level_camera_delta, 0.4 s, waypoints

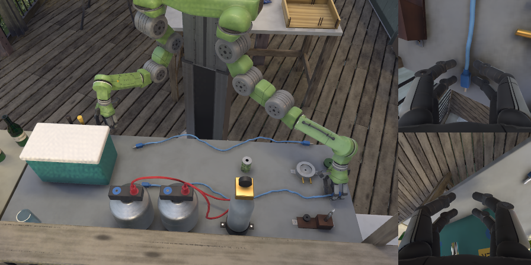R -472 1154 966, -15 98 -16, 80 2 -60, 30, tips 18 -23 147, 18 22 147, -18 22 147, -18 -22 147. L 580 1211 619, 4 94 -34, -12 34 93, 30, tips 18 23 147, 18 -23 146, -18 -23 146, -18 23 147. Base. Camera 2033, -1 78 62, 100 1 0

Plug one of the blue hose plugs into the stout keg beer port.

R500500501500500500501t500500500i500501500m500501500r500499500 L499508500500500500486t500492500i500507500m500508500r500492500 B500500500
